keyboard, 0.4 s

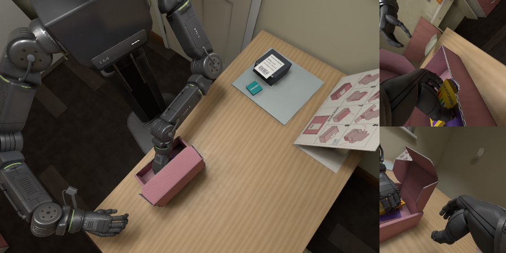R -291 720 -28, 34 93 16, 90 -28 -32, 36, tips 13 15 105, 17 64 105, 3 63 105, -10 64 102, -23 66 92. L -169 843 142, 22 97 -13, 50 0 87, 52, tips 13 -6 104, 18 -71 105, 3 -71 106, -10 -67 102, -23 -74 92. Base. Camera 1669, -8 93 35, 100 8 0

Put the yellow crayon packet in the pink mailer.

L> f3 z4 thumb 0 19 1 index 1 -12 0 middle -1 -10 1 ring 0 -4 0 little 0 -2 -1
